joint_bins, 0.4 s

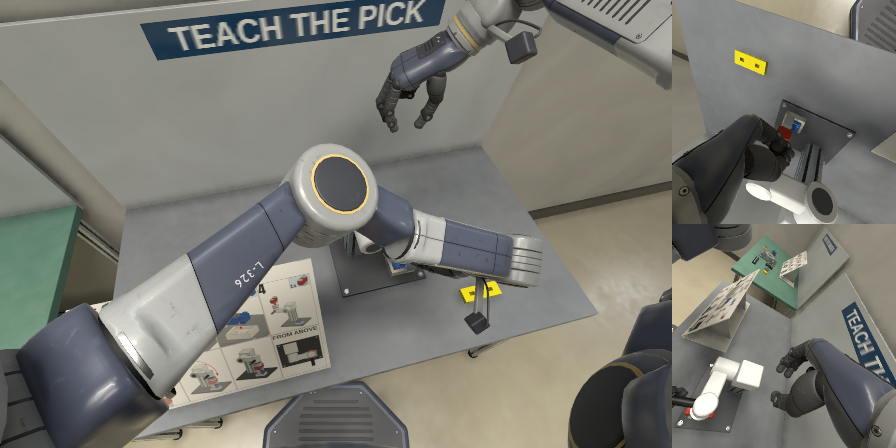R joints 36 104 -95 66 138 -74 -65, 542 -120 433, 0 0 -100, 0 100 0, 28, tips 15 25 124, 24 68 126, 6 68 126, -10 40 66, -22 39 59. L joints -44 81 -118 43 75 -78 -7, 404 -169 190, 47 73 -50, -16 62 77, 0, tips 15 -48 121, 23 -51 125, 6 -48 123, -10 -43 56, -22 -41 51. Torso joints 681. Base. Head 0 57. Camera 103 0 789, 54 0 -84, 0 -100 0

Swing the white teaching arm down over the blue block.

128 128 128 127 128 127 127 73 128 128 128 128 128 128 128 128 128 128 128 128 128 128 128 124 120 128 117 127 131 124 0 128 128 128 128 128 128 128 128 128 128 128 128 128 128 128 128 128 128 128 128 128
